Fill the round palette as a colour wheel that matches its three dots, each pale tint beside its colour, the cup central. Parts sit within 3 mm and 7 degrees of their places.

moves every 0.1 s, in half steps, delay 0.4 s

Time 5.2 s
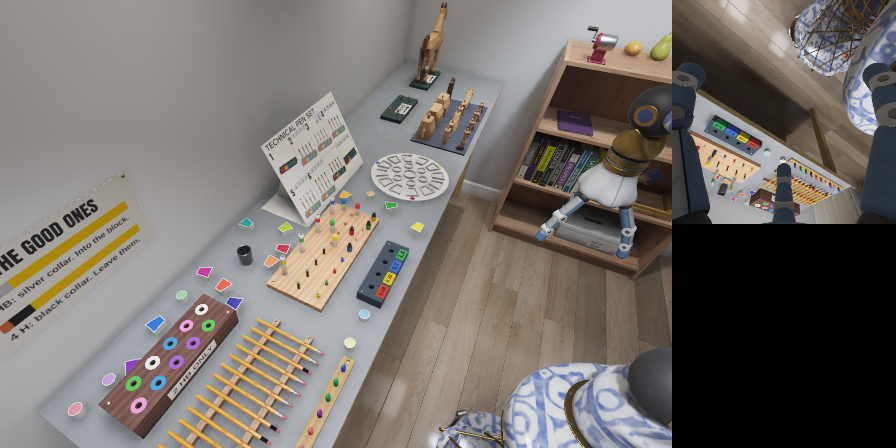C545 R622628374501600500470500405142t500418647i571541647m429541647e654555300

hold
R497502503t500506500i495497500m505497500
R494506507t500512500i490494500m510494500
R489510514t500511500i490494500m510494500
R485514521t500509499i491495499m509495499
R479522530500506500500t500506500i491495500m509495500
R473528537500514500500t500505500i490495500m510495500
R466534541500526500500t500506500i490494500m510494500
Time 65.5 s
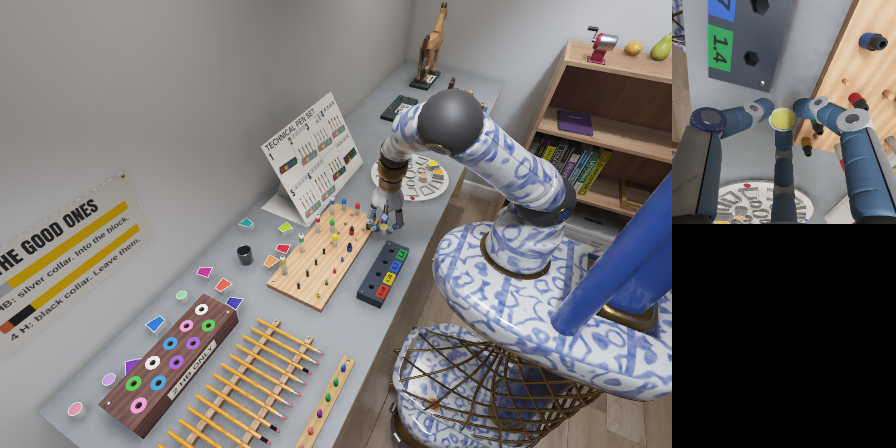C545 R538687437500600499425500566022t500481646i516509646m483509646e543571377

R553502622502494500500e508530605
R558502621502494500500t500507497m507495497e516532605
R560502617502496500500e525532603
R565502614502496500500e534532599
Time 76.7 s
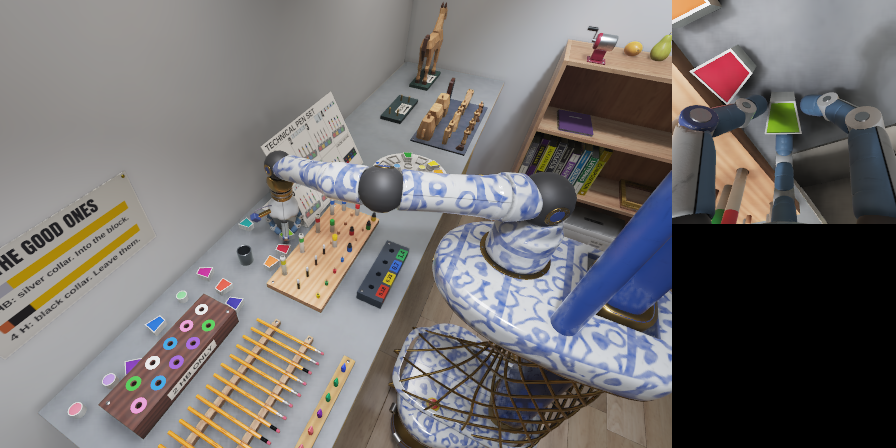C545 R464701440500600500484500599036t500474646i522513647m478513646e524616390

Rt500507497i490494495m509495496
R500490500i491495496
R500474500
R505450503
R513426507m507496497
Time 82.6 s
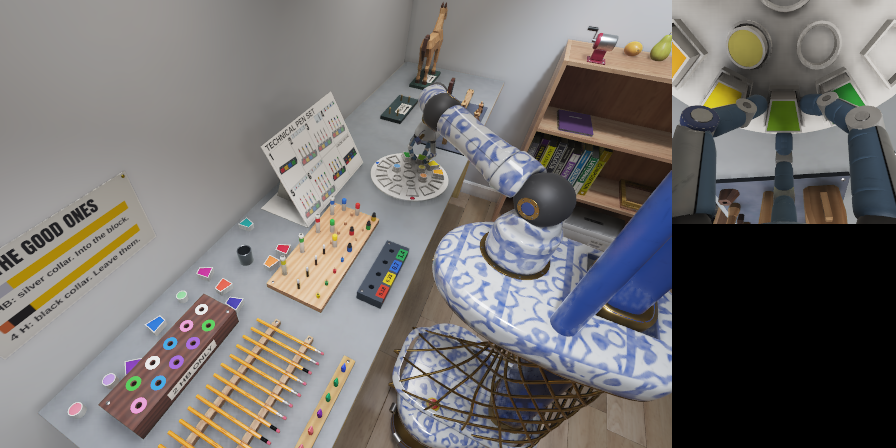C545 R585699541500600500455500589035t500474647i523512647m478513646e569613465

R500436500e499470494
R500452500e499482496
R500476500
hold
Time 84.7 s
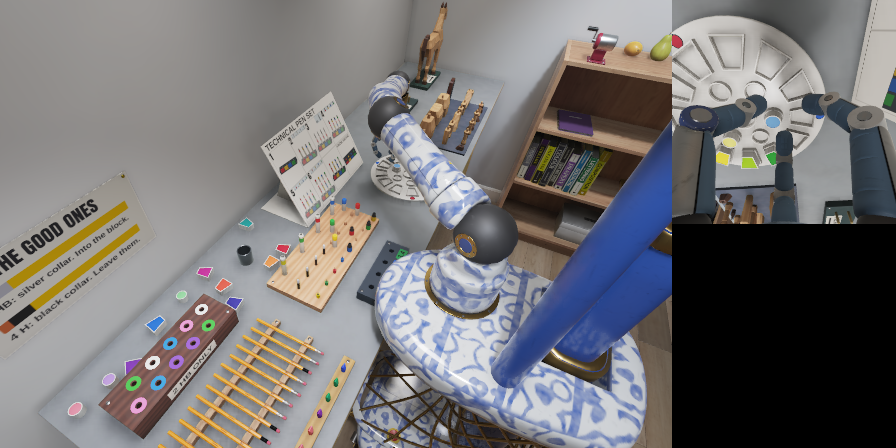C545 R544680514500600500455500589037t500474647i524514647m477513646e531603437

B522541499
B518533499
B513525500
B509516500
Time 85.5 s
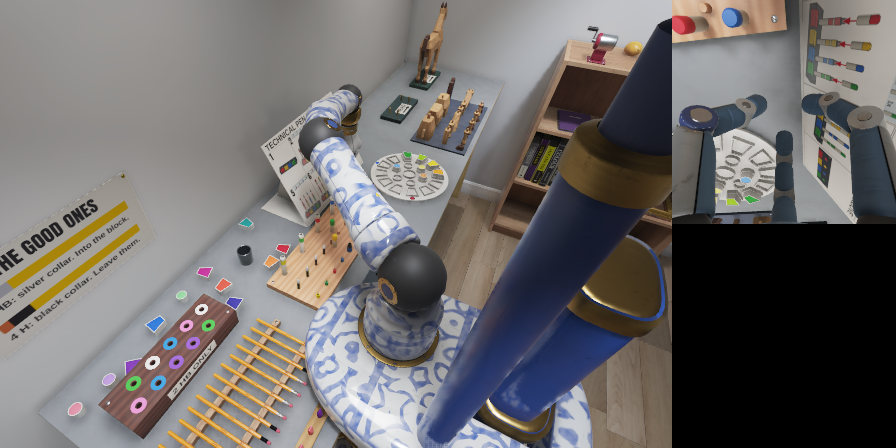C545 R509680490501600500455500589037t500474647i524514647m477513646e494603412

hold
Re504494501
Re518474502
Re530460503
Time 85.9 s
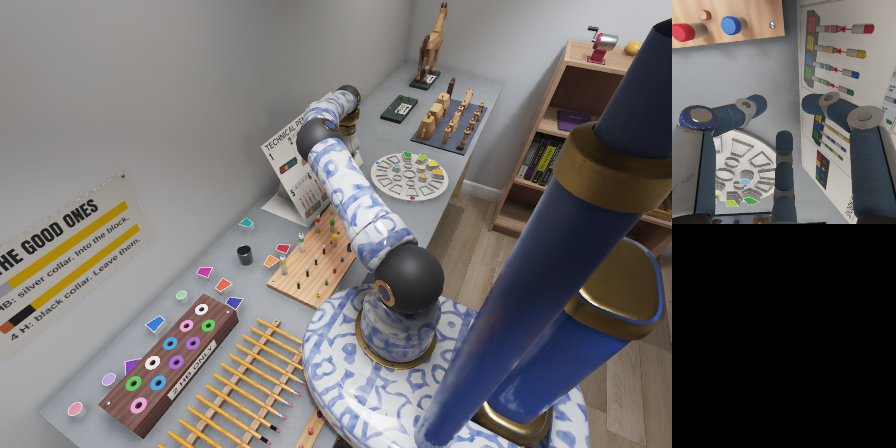C545 R509680490500600500455500589037t500474647i524514647m477513646e492603411

Re536458504
Re540462505
Re540468503
Re540472503
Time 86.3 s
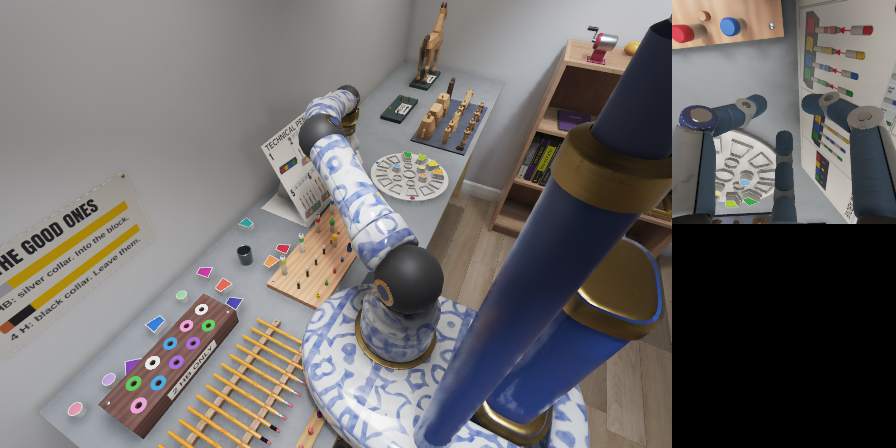C545 R509680490500600500455500589037t500474647i524514647m477513646e494601412

R500496500e542476506
Re544480506
Re546484507
Re546488507
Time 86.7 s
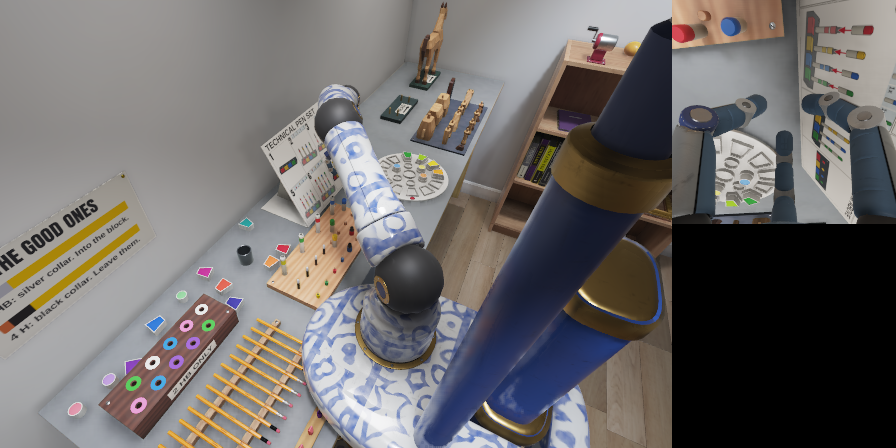C545 R509680490500600500455500589037t500474647i524514647m477513646e502593412

Re544492506
R500498500
hold
hold
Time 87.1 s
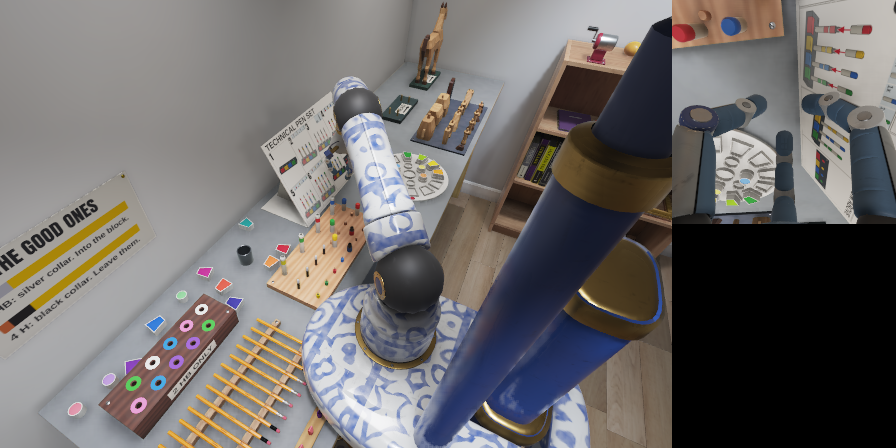C545 R509680490501600500455500589037t500474647i524514647m477513646e511588414

hold
R500484500
R495466495
R478462470
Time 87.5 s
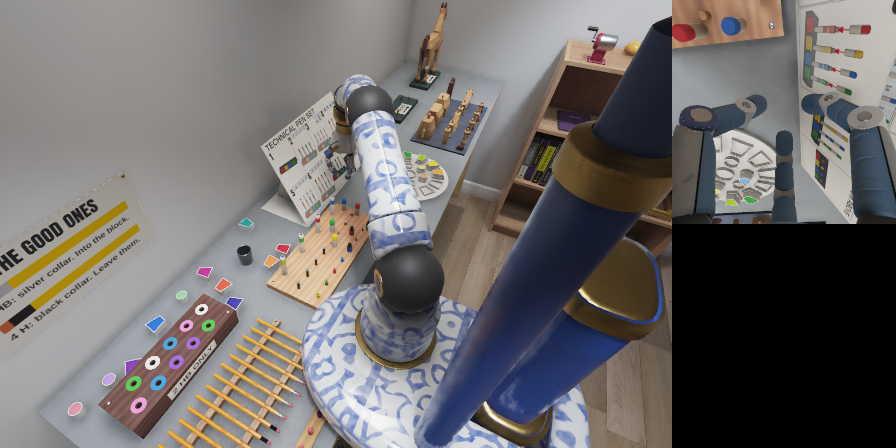C545 R509680490500600500455500589037t500474647i524514647m477513646e517587414

R458468443
R437484417e475432449
R425500402e470436446
R419508399498498500500
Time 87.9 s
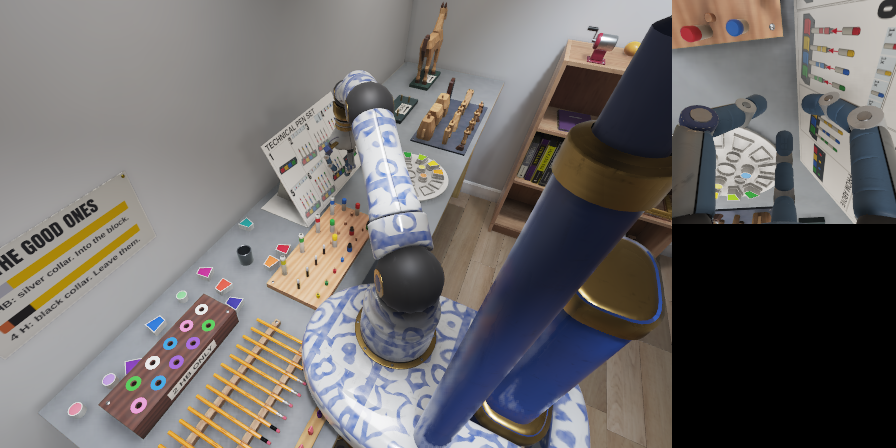C545 R508675489500600500455500589037t500474647i524514647m477513646e517585413

R419510399
R417510398
R417510400498498500500
R417510400
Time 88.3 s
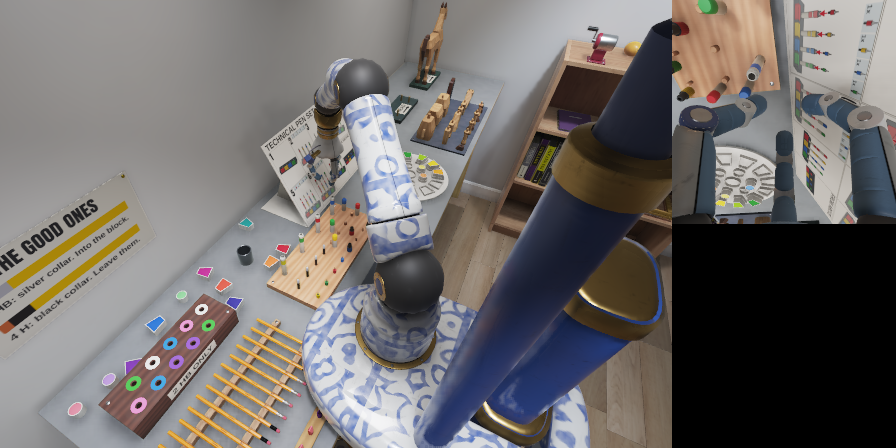C545 R494673470500600501455500589037t500474647i524514647m477513646e511570403

R417510400500498502500
R416508402500498502500
R414510402498498500500
R414510402498498500500
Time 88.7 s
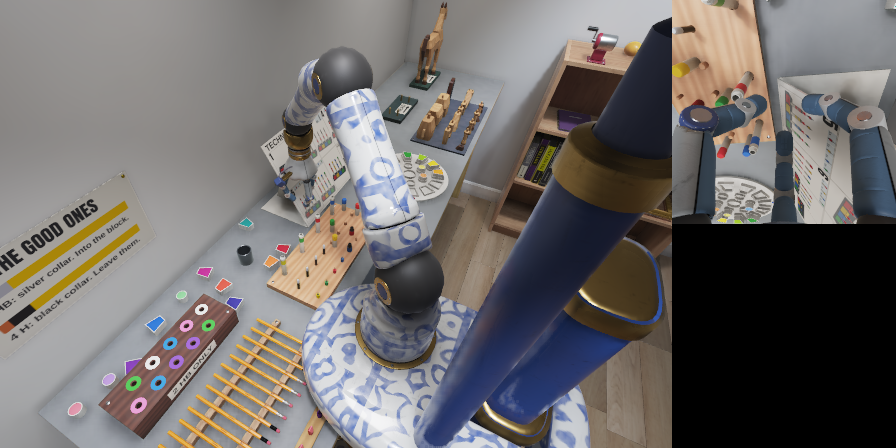C545 R476675448501600500454500589037t500474647i524514647m477513646e503562391

R414510403
R416510404498498501500
R416510404
R414510403500498500500
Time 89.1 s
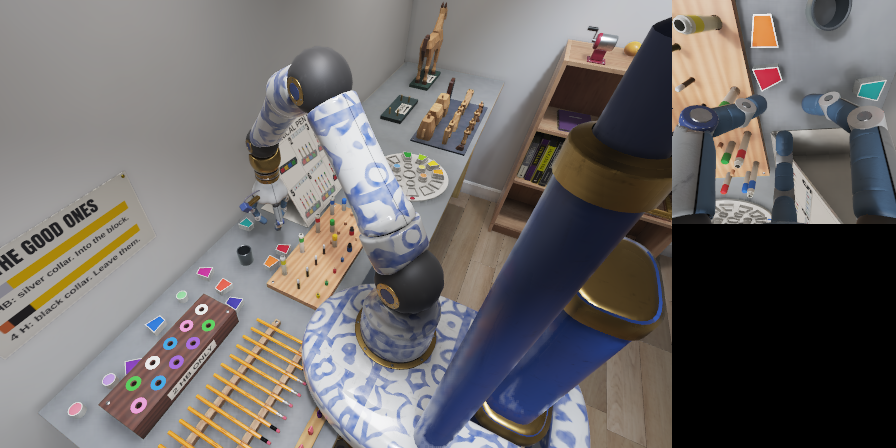C545 R457677426501600501452500588037t500474647i524514647m477513646e494558381

R414510403500496500500
R414510403
R416510404
R414510403500498502500
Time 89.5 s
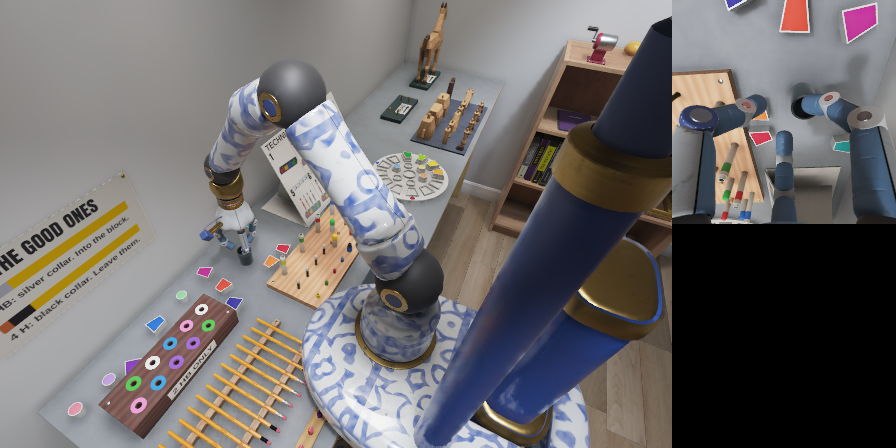C545 R438680405501600500451500587037t500474647i524514647m477513646e485559371

R414510403
R414510403498498501500
R414510403
R414510403500498500500
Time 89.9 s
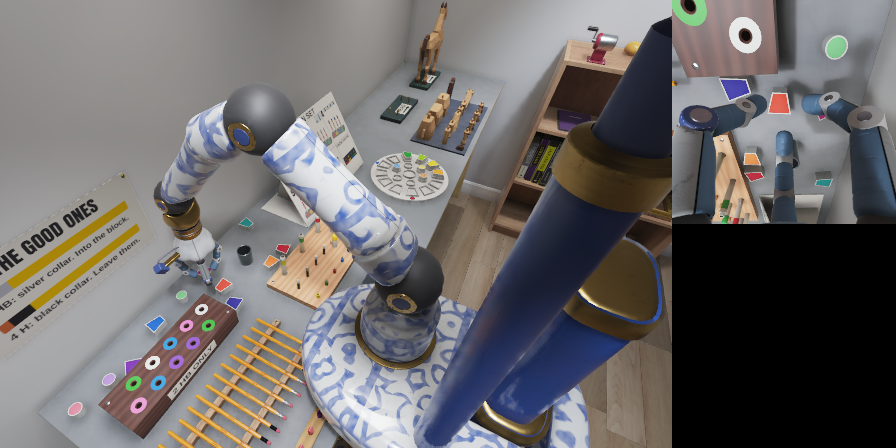C545 R419682383501600501450500587037t500474647i524514647m477513646e475563360

R416510404
R420510411500498502500
R427512419
R442518433
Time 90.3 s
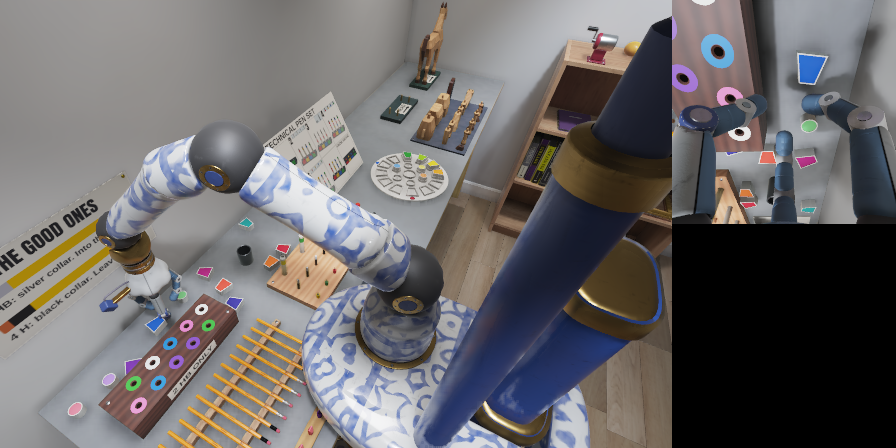C545 R400684362501600500449500586037t500474647i524514647m477513646e465571350

R457526449
R474528471
R488526489
R496514499
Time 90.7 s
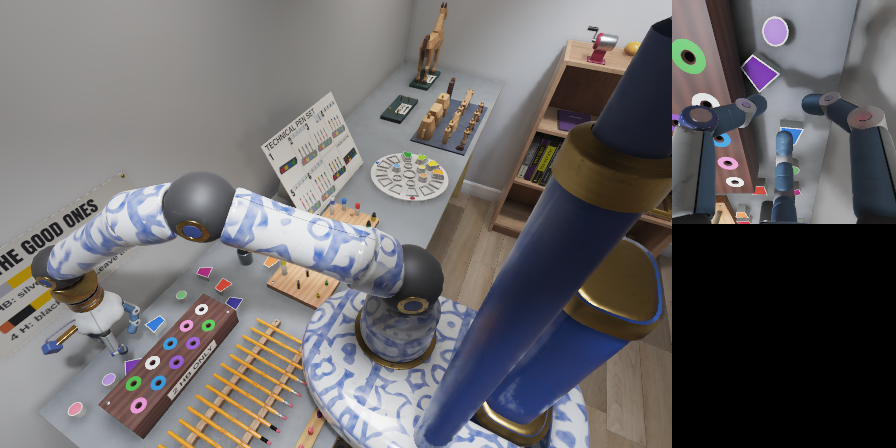C545 R383687343501600500448500585037t500474647i524514647m477513646e455584340

hold
hold
R500500500
hold
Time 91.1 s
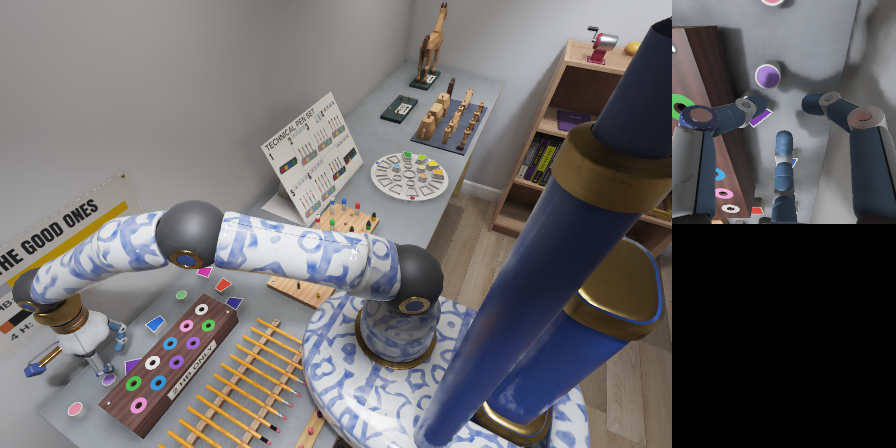C545 R378693337501600500448500585037t500474647i524514647m477513646e451594336

R497504495
R494508492
R492514492
R492520492
R495520495
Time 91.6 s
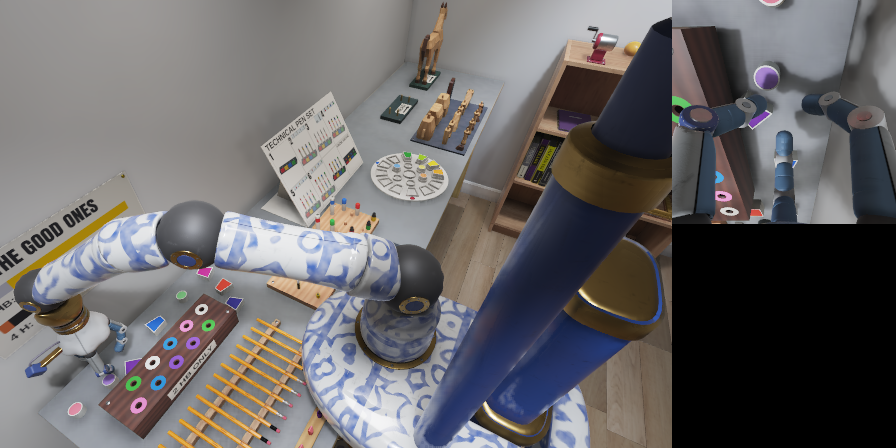C545 R378693337500600500448500585037t500474647i524514647m477513646e451594336

R498518500
R500514500
R500510500
R497506497
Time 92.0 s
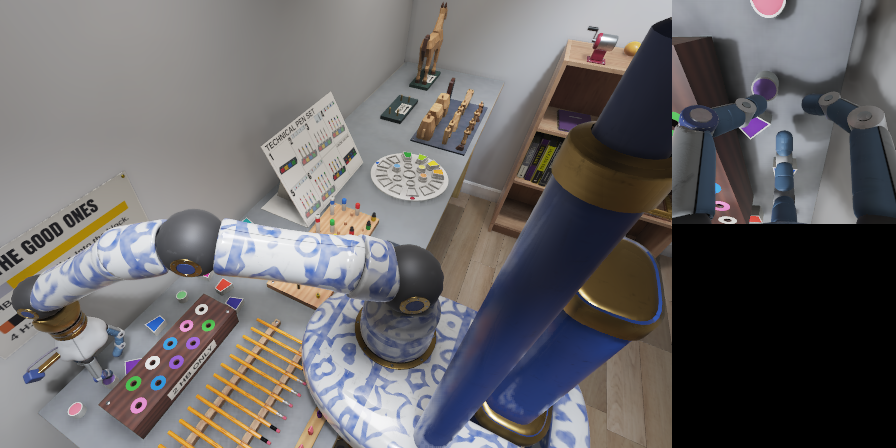C545 R377696335500600500448500585037t500474647i524514647m477513646e450598335

R491506496
R485506492t500498501
R483504492
R485504492t500497501
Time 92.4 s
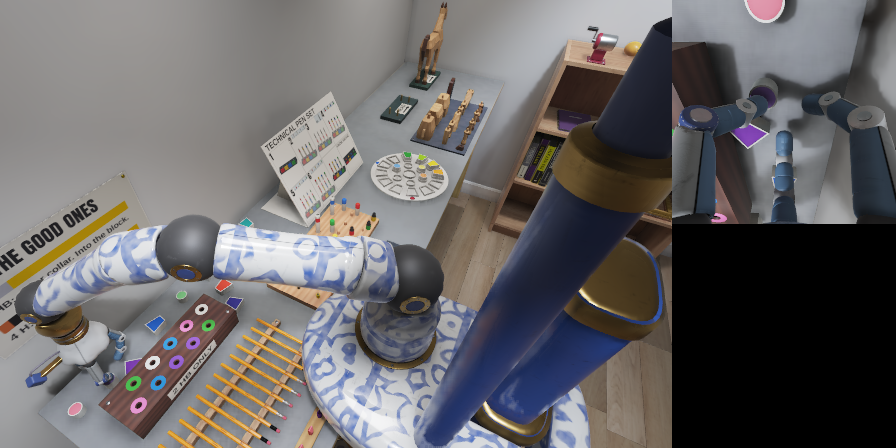C545 R376699335500600500448500585037t500475646i524514647m477513646e449600335

R489506493
Rt500497501
R498504500
Rt500497502
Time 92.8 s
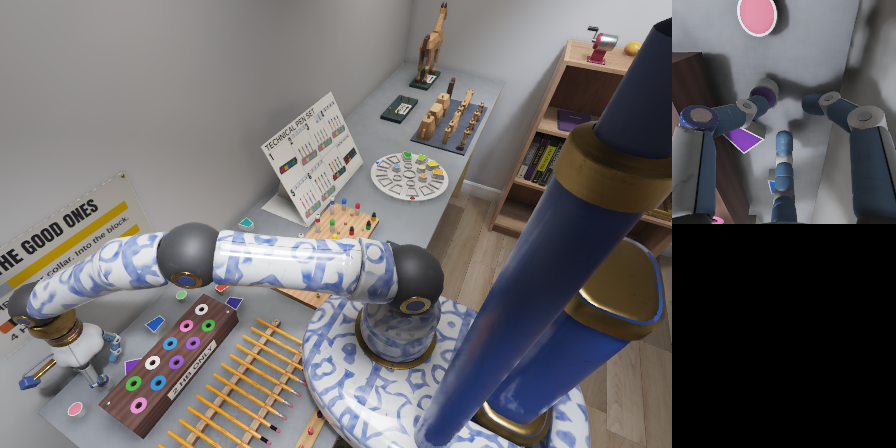C545 R374699334500600500448500585036t500475646i524514647m477513646e448604335

Rt500497502
Rt500497502
hold
hold
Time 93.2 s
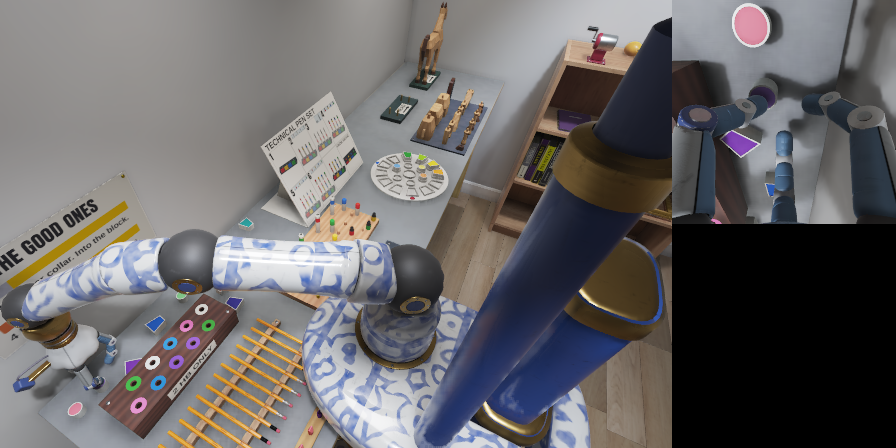C545 R372699333500600500448500585037t500474646i524514647m477513646e448607334

Rt500497501
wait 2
R500500500t500497501
R500494498
R504490493500510500500
R507488487500522500500t500501499
R509494478500536500500t500502499
R511500472500544500500t500502499
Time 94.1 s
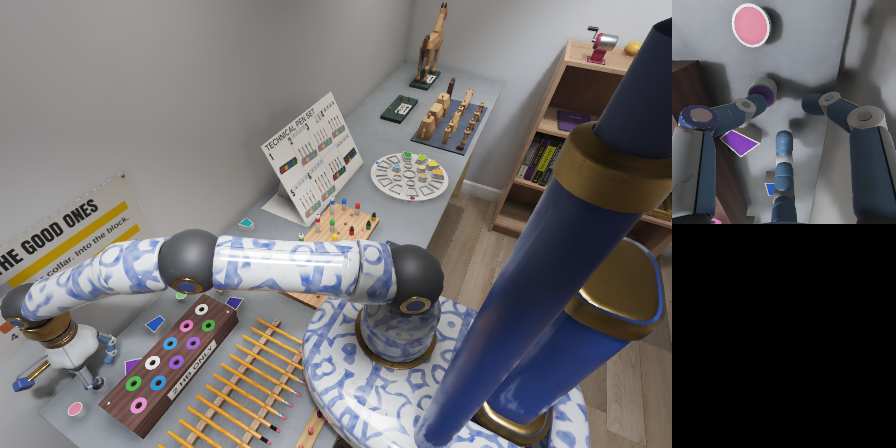C545 R372699333500600500448500585038t500473647i524514647m477513646e448607335

R508508477500536500500
R505516487500522500500
R503518495
R502518499500502500500
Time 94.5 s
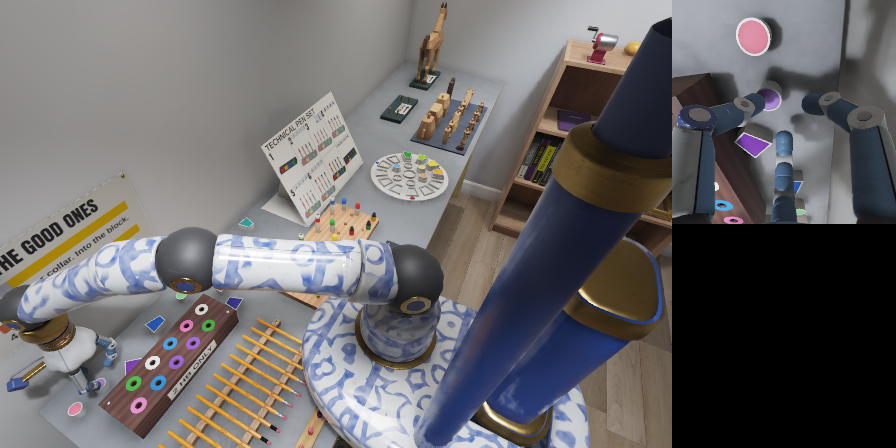C545 R373697330500600500462500592038t500472647i524514647m477513646e449604332

R500514500
R500508500
hold
R500500500
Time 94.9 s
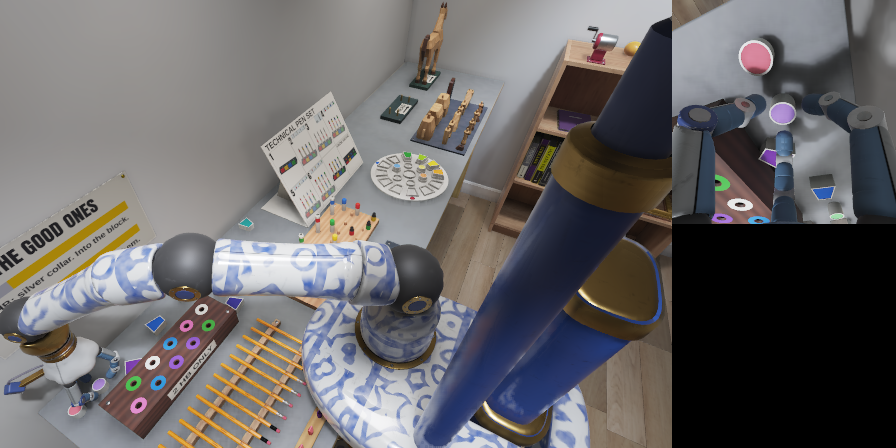C545 R374700327500600500480500598038t500473647i524514647m477513646e449604329

hold
hold
Rt500503500i497499500m502499500
Rt500505500i496498500m504497500
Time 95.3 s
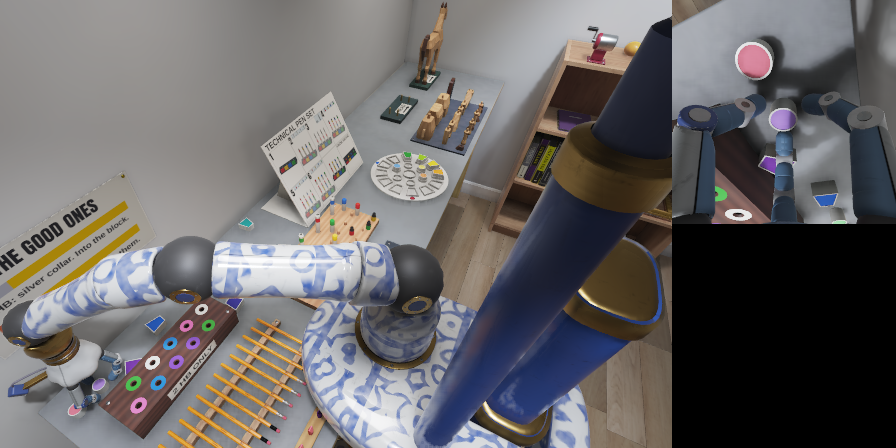C545 R374702326500600500480500598038t500473647i524514647m477513646e449605329

Rt500505500i496497500
Rt500505500i496497500m504497500
Rt500505500i496497500m504498500
Rt500505500i495498500m504498500
Rt500505500i495498500m504498500
Rt500503498i496498498m503498498
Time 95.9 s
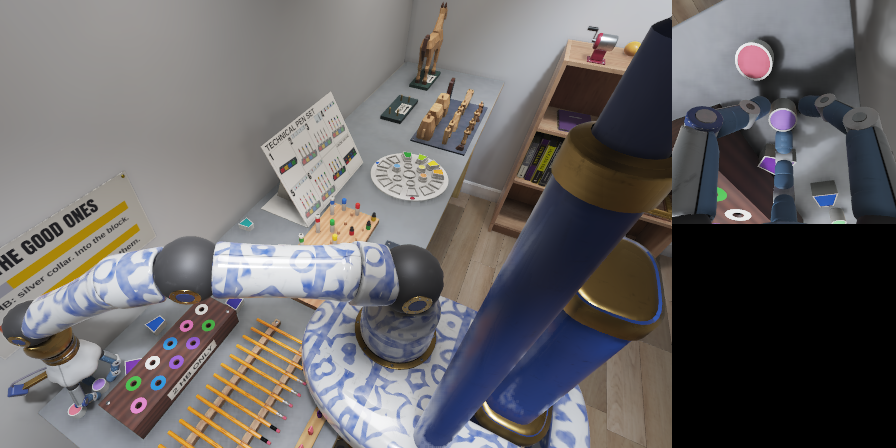C545 R374702326500600500480500598029t500478647i520511647m481511646e449605329

Rt500505497i492495496m508495496
Rt500506497i491494495m509495495
R500498500i492495496
R500486500m508496496
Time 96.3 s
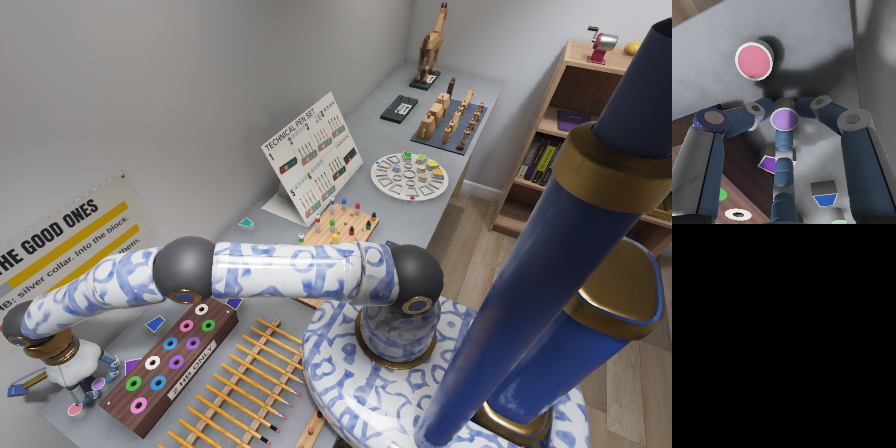C545 R374702326500600500480500598023t500481647i517510648m483510647e449605329

R502470500
R516446502t500506497
R530428503
R543418502
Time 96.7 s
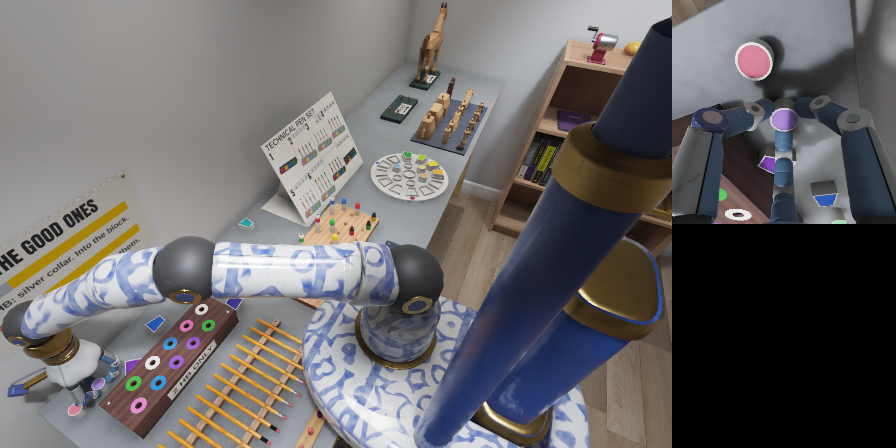C545 R374701326500600500480500598022t500482647i517509647m483509646e449605329

R549420503
R544434504
R532452504
R514468501
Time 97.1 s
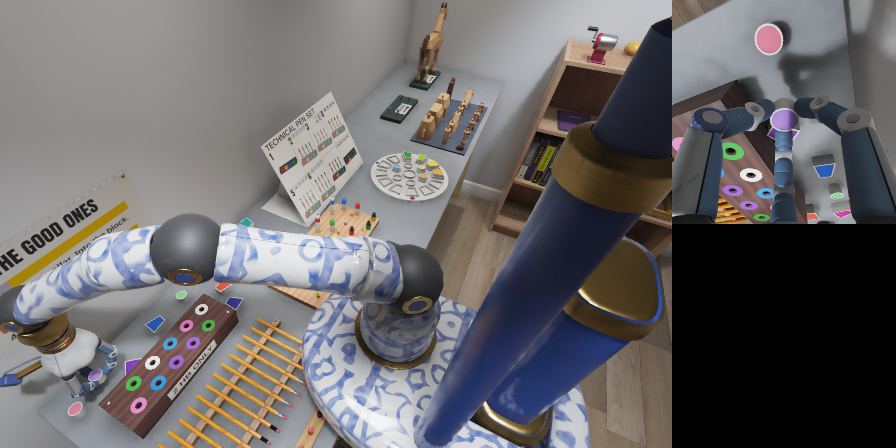C545 R379689327499600500480500598022t500482646i517509647m483509646e452594329

R504476501
hold
R500496500
hold
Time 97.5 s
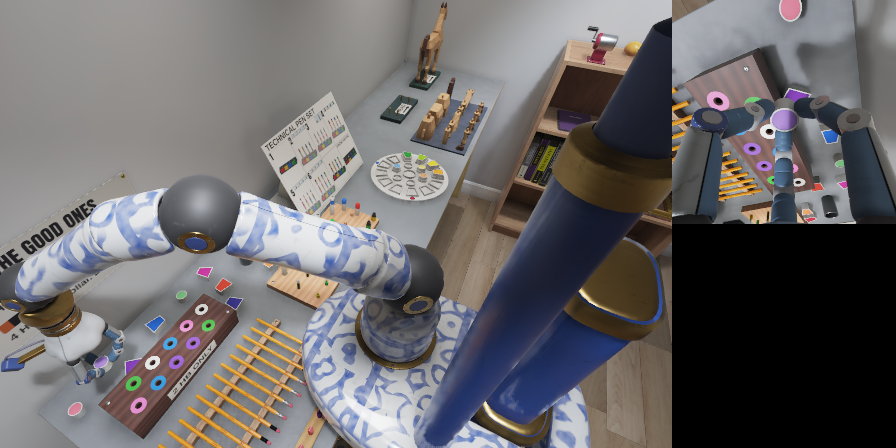C545 R387676327499600500480500598022t500482646i517509647m483509646e460577329

hold
B500499500
B498493500
B494482500
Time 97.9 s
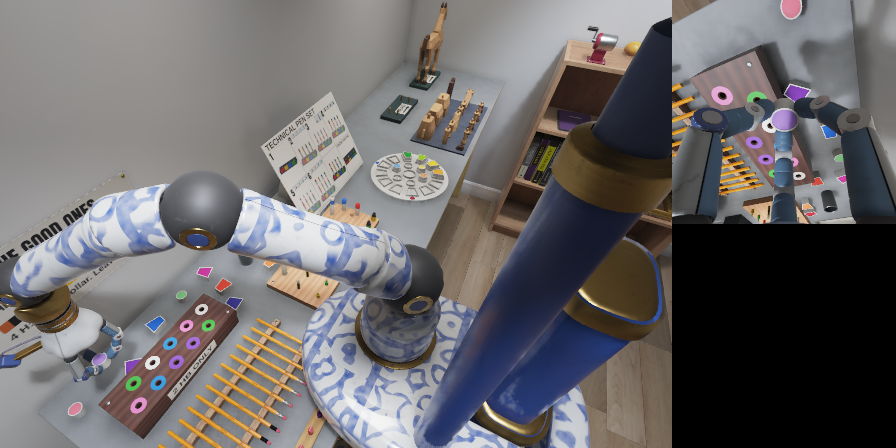C545 R387674327500600500480500598022t500482646i517509647m483509646e461576329

B490470501
B488462501
B487458501
B487459501
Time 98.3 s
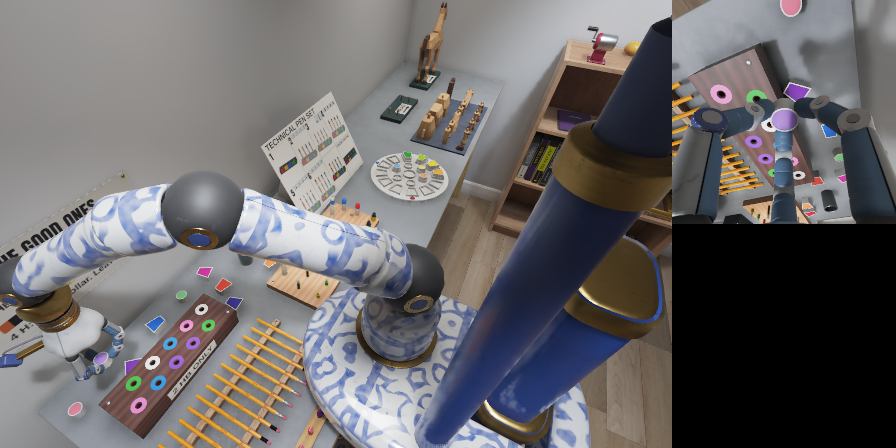C545 R388674329500600500480500598022t500482646i517509647m483509646e461576330

B488465501
B491474501
B495485500
hold
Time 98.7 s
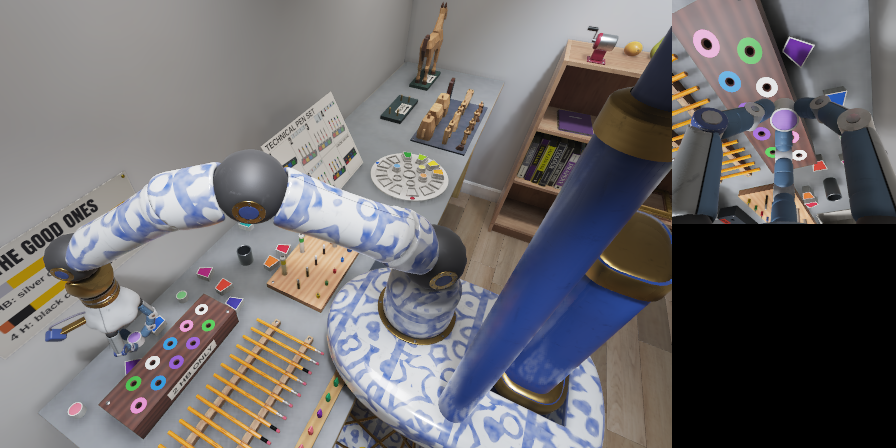C545 R401674341500600500480500598022t500482646i517509647m483509646e473576341

hold
hold
hold
hold
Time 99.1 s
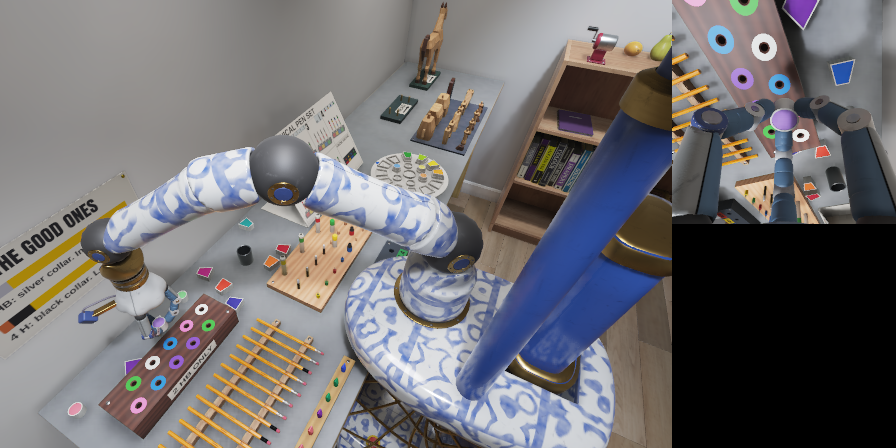C545 R409674348500600500480500598022t500482646i517509647m483509646e482576349

hold
R501482502
R508464508
R531464534
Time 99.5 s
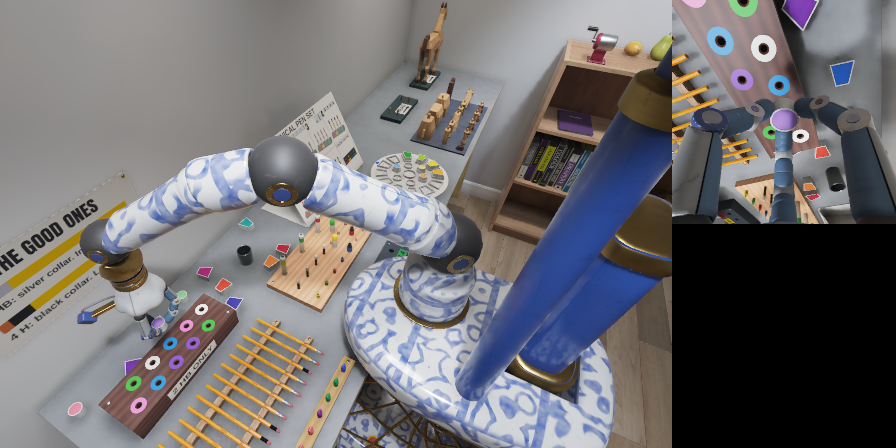C545 R409674347500600500480500598022t500482646i517509647m483509646e482576349

R557476563
R576488586500502500500
R586500595
R591508600500504498500
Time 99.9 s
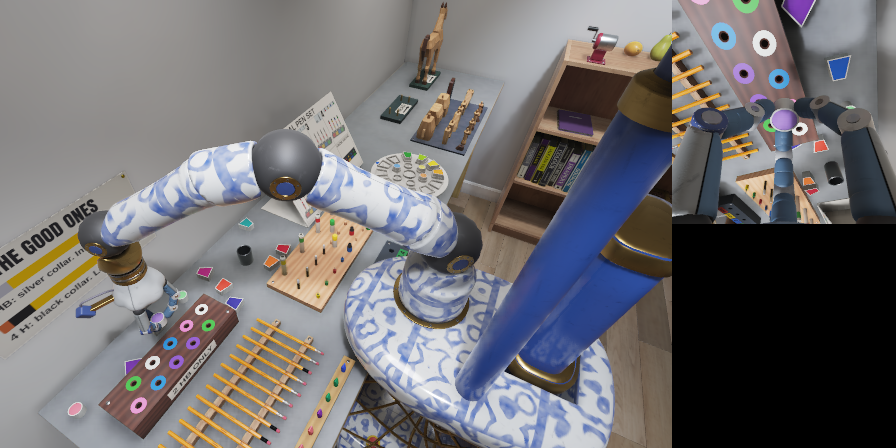C545 R410669349500600500479500598022t500482646i517509647m483509646e484574350

R591508600500504498500
R591508600500504498500
R591508602500506498500
R591508602500506498500t500505498i491495495
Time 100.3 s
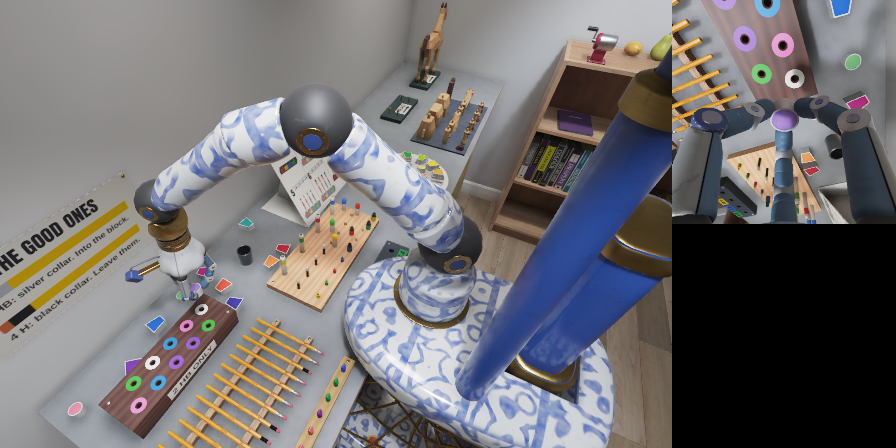C545 R427668368499600500481500598022t500482646i517509647m483509646e494561357

R589506599502506499500
R589506599502506499500
R591508600500506498500
R591508600500506498500
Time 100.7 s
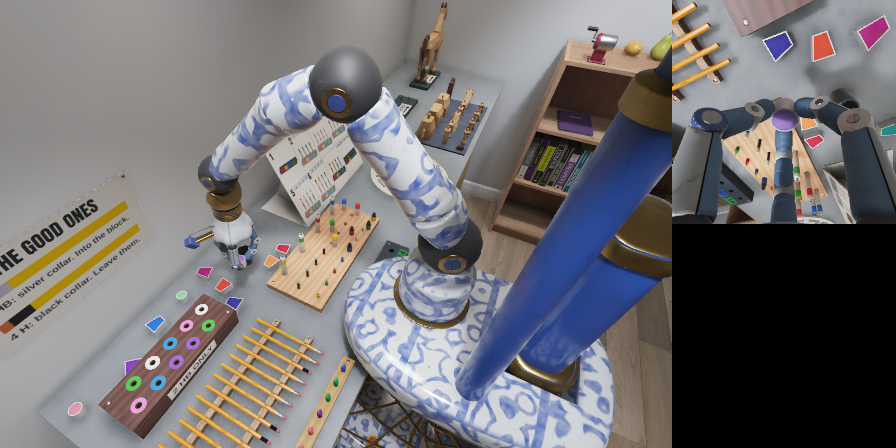C545 R447670390499600499485501599022t500482646i517509647m483509646e503554367

R591508602
R589508601502506500500
R589510601502506500500
R589510599500506498500
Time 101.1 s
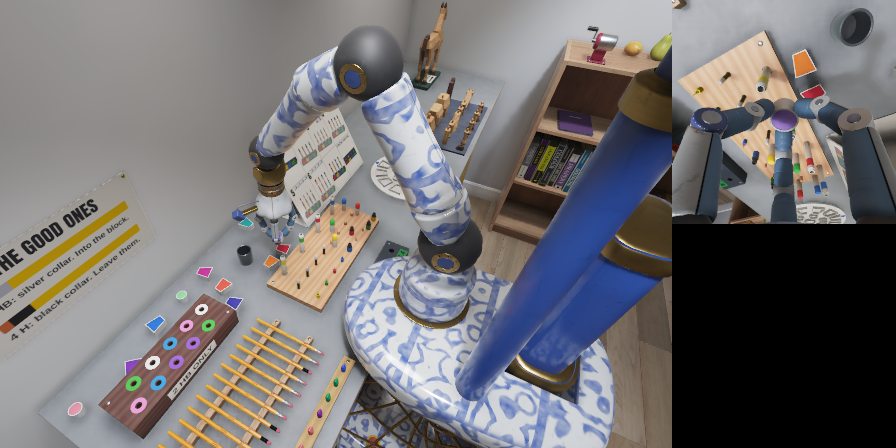C545 R467671412500600499489501599022t500481646i517509646m483509646e511550376

R591510600500506498500
R591508600502506499500
R591508600502506500500
R589510599500506500500
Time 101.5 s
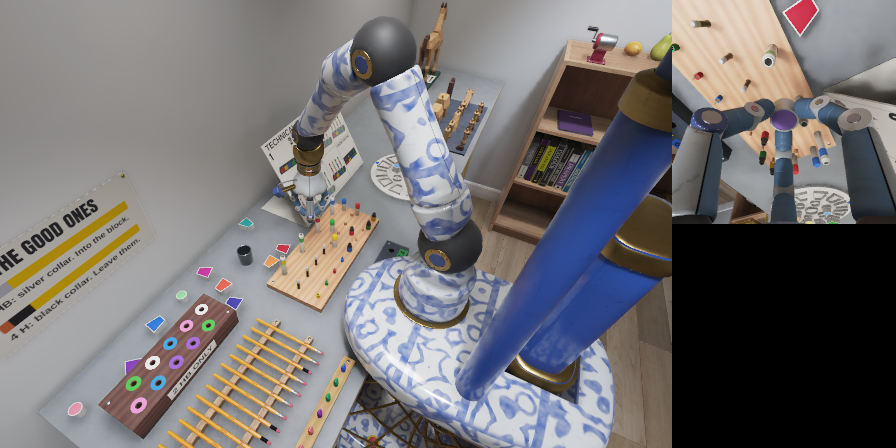C545 R487673434499600500493500600022t500481646i517509646m483509646e517550387

R591510600500506498500
R589510599502506499500
R589510599502506500500
R591510600502506500500
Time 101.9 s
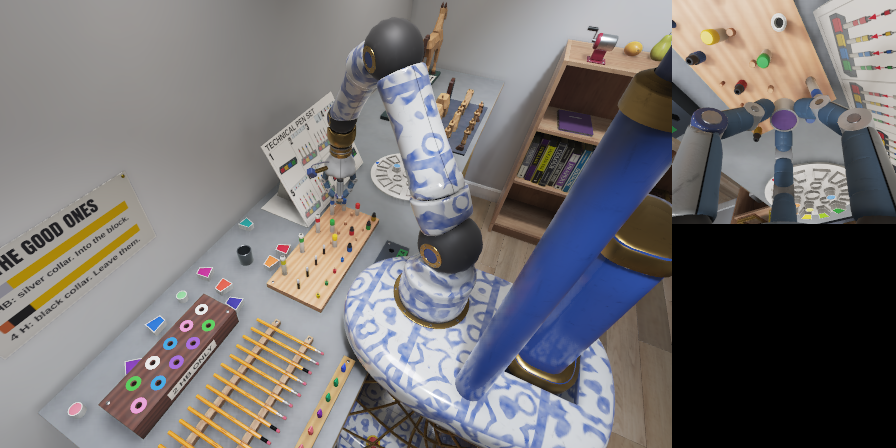C545 R507675456499600499498501600022t500481646i517509646m483509646e523554400

R591510600
R589510599502504499500
R589510599502506499500
R584512594i492495497m508497497
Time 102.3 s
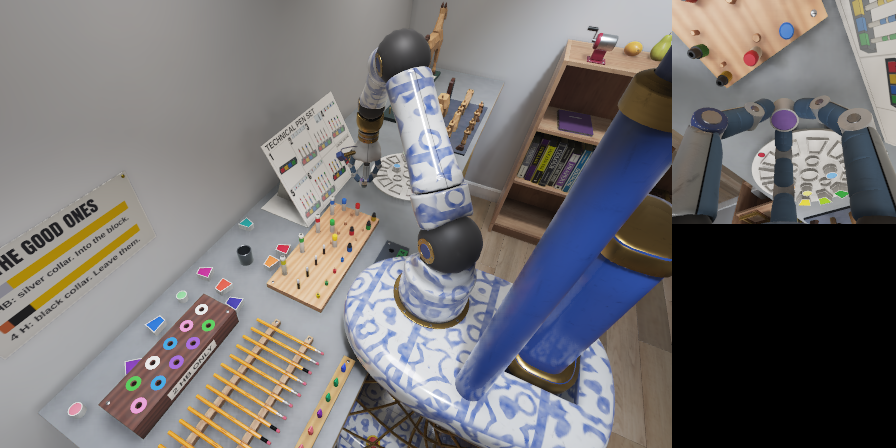C545 R527678478500600499502501600022t500481646i517509646m483509646e530562414

R578516588502502500500
R559528570502502500500
R542540547
R521540525
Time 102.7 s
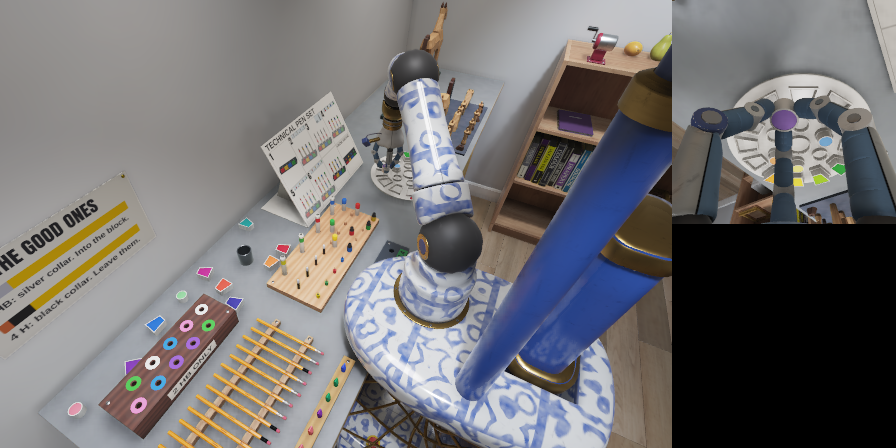C545 R547680500500600499506501600022t500481646i517509646m483509646e539575428

R506534510
R498518501
hold
R498498500502502500500
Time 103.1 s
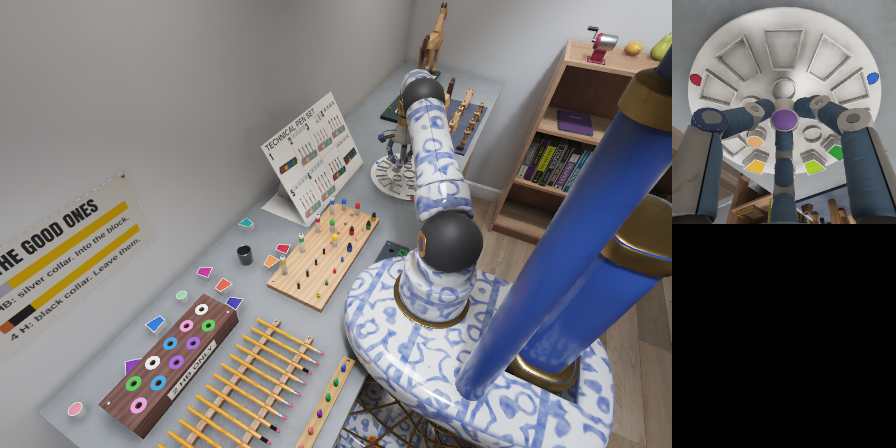C545 R559687513500600499506501600022t500481646i517509647m483510646e549593439

R500500500
hold
hold
R499502498
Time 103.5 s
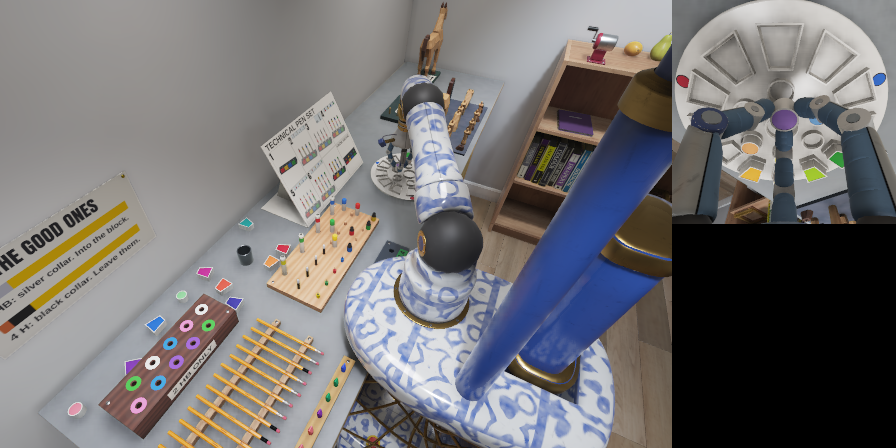C545 R559690514500600500507500600022t500481646i517509647m484510646e549596440

R497504493
R497510493
R499514496
R499518498
R499518498
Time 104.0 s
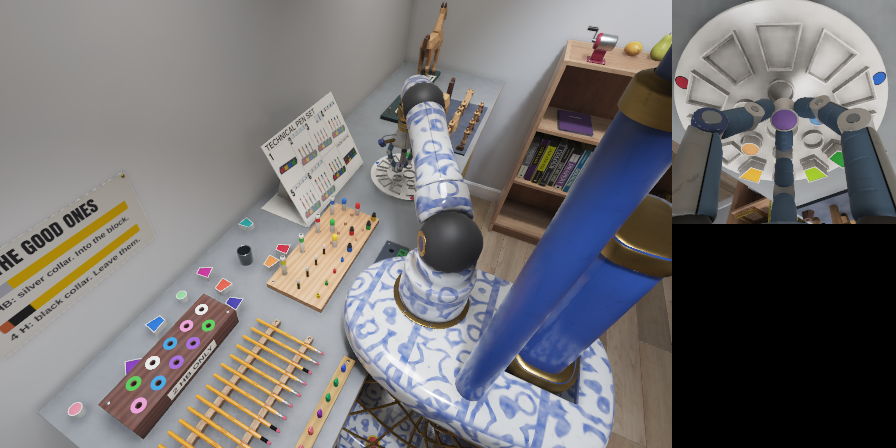C545 R559691514500600500507500600022t500481646i517509647m484510646e549596440

R500518500
R500518500
R500516500
R500512500
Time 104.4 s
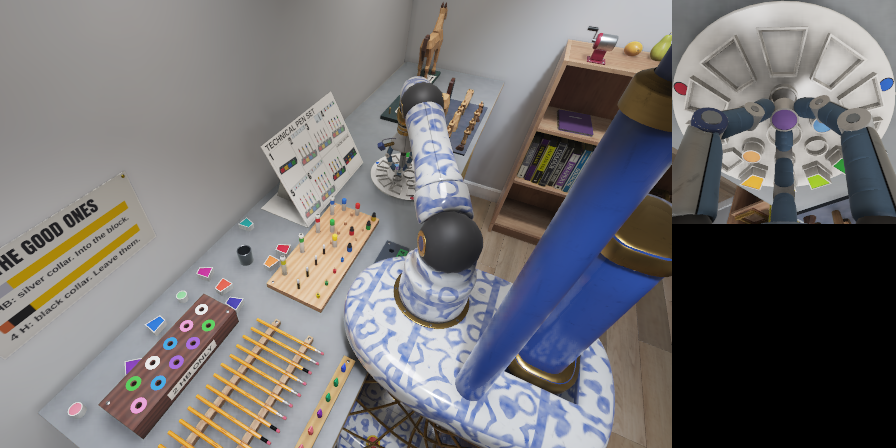C545 R559694513500600500507500600022t500481646i517509647m484510646e549596440

R500508500
R500506500i491496495m507495496
hold
hold
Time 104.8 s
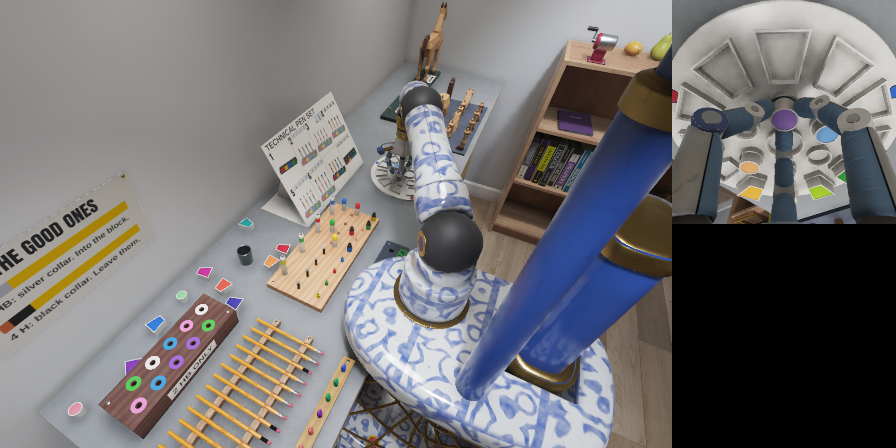C545 R559698513500600500507500600022t500481646i517509647m484510646e549599441

hold
Rt500503499i496498498m504498499
Rt500501500i500500501m501500500
Rt500499500i501500500m499501500
